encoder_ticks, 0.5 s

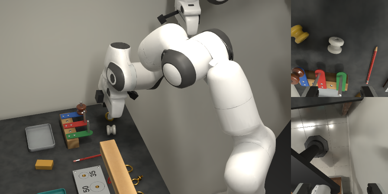R joints 119 -19 -82 107 -19 75 -183, 551 -91 358, 2 2 -100, 71 -70 -1, 80. L joints -10 22 23 114 -25 38 84, 684 236 136, 19 8 -98, -80 59 -11, 60. Camera -301 1414 1153, 48 -70 -53, -82 -57 0
3404,1836,1116,3264,1837,2901,-38,80,1939,2298,2305,3350,1766,2475,2998,60

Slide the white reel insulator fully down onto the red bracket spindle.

3404,1836,1116,3264,1837,2902,-39,80,1980,2381,2276,3302,1673,2435,2961,60
